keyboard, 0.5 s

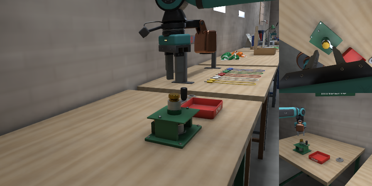R 97 119 700, 1 100 0, -33 0 94, 46. Camera 302, -1 23 97, 100 5 0

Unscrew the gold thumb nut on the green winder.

> f29 w1 q13
